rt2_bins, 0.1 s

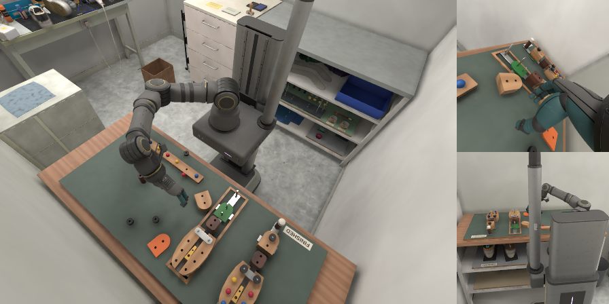R 475 115 94, -1 1 -100, -1 100 1, 48, tips 13 9 105, 18 69 106, 3 70 105. Base. Camera 630 386 773, -49 -30 -82, -59 80 7

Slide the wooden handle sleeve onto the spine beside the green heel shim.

0 130 107 128 128 128 128 104 128 128 128 128 128 128 128 128 128 128 128 128
